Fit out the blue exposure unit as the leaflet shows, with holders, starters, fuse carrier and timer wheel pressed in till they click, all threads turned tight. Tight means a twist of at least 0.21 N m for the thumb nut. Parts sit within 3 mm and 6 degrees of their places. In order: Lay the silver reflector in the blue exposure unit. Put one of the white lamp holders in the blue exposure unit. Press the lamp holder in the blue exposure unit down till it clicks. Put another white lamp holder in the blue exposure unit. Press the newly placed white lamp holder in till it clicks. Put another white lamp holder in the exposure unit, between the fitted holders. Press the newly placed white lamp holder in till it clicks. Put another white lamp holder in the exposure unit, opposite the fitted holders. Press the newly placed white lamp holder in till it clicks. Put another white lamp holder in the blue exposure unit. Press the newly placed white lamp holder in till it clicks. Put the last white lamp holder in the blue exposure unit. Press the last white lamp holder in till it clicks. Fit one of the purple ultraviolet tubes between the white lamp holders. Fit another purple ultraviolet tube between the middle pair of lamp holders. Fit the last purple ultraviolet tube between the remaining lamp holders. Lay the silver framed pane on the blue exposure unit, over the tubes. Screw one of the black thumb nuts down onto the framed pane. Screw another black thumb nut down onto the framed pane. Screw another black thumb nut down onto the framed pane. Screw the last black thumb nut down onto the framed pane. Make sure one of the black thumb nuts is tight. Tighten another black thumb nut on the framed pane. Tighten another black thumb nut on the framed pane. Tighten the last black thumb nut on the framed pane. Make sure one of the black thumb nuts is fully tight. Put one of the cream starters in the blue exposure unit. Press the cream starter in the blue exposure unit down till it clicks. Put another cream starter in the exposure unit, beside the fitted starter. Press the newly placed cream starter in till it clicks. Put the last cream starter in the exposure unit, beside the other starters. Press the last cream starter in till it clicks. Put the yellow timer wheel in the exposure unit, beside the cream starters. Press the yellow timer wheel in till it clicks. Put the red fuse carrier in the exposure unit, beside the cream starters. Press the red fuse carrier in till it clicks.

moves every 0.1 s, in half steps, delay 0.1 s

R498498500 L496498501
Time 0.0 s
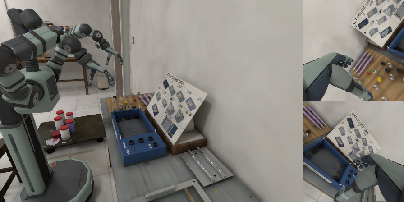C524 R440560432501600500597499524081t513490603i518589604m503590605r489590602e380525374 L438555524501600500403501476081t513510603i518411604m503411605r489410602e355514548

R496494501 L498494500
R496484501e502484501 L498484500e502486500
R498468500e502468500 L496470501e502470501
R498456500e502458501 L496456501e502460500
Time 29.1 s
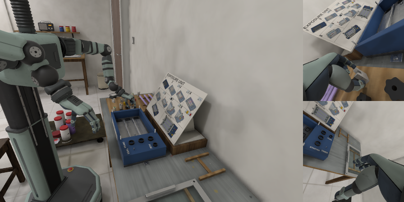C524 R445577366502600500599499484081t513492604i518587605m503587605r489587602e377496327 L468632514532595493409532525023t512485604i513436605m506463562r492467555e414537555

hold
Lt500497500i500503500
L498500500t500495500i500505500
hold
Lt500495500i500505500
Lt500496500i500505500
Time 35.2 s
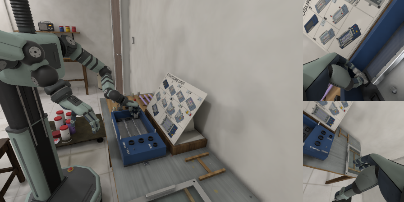C524 R445577366502600500599499484081t513492604i518587605m503587605r489587602e377496327 L478630483519597514409523466012t512478604i512444605m506462553r491464547e417572531

L496504509e483510506
L497502505
hold
hold
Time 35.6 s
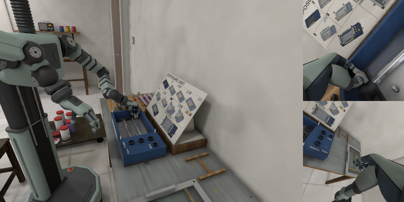C524 R445577366501600501599499483081t513492604i518587605m503587605r489587602e378496327 L478631485521597509409522465012t513478604i512444605m506462553r491464547e412575534

hold
L498500500
Lt501485496i502514496
Lt500495499i501505499
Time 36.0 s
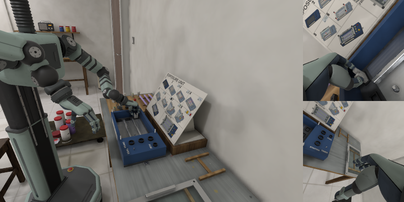C524 R445577366501600500599499484081t513492604i518587605m503587605r489587602e378496327 L478631485521597509409523465012t513478605i512444605m506462553r491464547e412575534

Lt500501500i500499500
hold
Lt500501500i500499500
hold
Lt500503500i500497500
Lt500504500i500497500
hold
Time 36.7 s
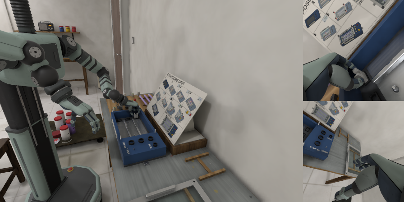C524 R445577366501600500599499483081t513492604i518587605m503587605r489587602e378496327 L478631485521597509409522465016t512480605i512441605m506462553r491464547e412575534

Lt500501500i500499500m500501504r500501503
L498496500m500501506r500502505
L498490500m500501505
L498482499m500500503r500501503
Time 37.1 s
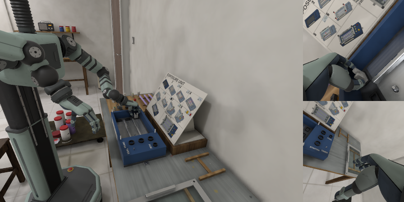C524 R445577366501600500599499484081t513492604i518587605m503587605r489587602e378496327 L478631484521597509409522465019t512483605i512439605m506463556r492465549e412575534

L500478498496500509500
L501476498494500518500m500500502r500500502
L497482507495500515500m500500503r500500502
L497490507497500507500r500500502
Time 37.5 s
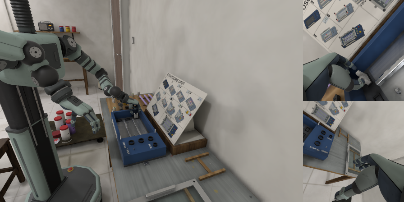C524 R445577366501600500599499484081t513492604i518587605m503587605r489587602e377496327 L478627484514599507408515464019t512483605i512439605m506463559r492466553e407579534

Lr500501502
hold
hold
L502498500496500511500t500496500i500503500m500500501
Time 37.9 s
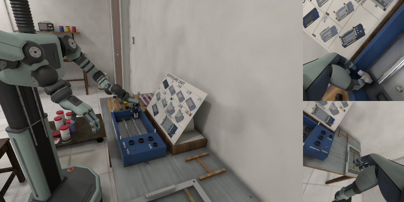C524 R445577366501600500599499483081t513492604i518587605m503587605r489587602e378496327 L478626484510599506407512464019t512483605i512439605m506463562r492466555e404581533

L502500501493500522500t500493500i500507500
L497504505494500518500t500490500i500510500
Lt500495500i500505500
Lt500495500i501505500
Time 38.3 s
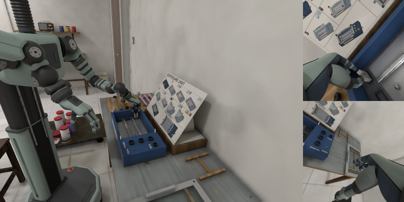C524 R445577366501600500599499483081t513492604i518587605m503587605r489587602e378496327 L478627484499600502407500464011t512477605i512444605m506463562r492467555e398589524

Lt501496499i501505499
Lt502484494i503516494m500500498r500499498
Lt500499500i500501500m499500500r500499500
L498502500t500490497i501508497m500500499r500500499
